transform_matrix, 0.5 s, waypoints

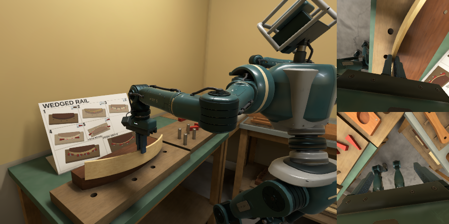R 391 -143 251, 0 0 -100, 0 -100 0, 110. L 128 594 125, -1 0 -100, 83 55 -1, 8. Base. Camera -487 716 437, 91 -33 -26, -34 -94 2
right matrix: 1.000 0.000 0.000 0.391 0.000 -1.000 0.001 -0.143 0.000 -0.001 -1.000 0.251; gripper: 0.110
left matrix: -0.551 0.834 -0.006 0.128 0.834 0.551 -0.002 0.594 0.002 -0.006 -1.000 0.125; gripper: 0.008
base: 0.000 0.000 0.000

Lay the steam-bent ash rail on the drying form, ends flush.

right matrix: 1.000 0.000 0.000 0.391 0.000 -1.000 0.000 -0.144 0.000 0.000 -1.000 0.251
left matrix: -0.552 0.834 -0.003 0.129 0.834 0.552 0.000 0.606 0.001 -0.003 -1.000 0.101; gripper: 0.000
